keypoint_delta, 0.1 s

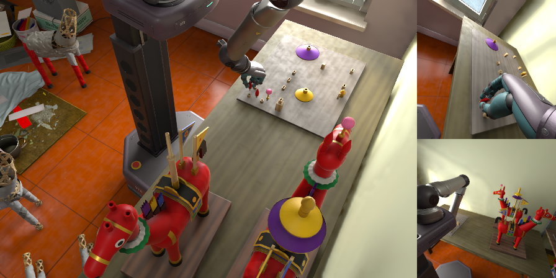R 162 950 940, 0 100 0, 87 0 50, 6, tips 15 35 124, 23 54 126, 5 57 125, -10 41 58, -21 40 53. Base. Camera 1672, 0 81 58, 100 0 0

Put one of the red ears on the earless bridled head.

R500479498505499503495499497t501509497i499495498m500494497r500501498l500501498 B500500500
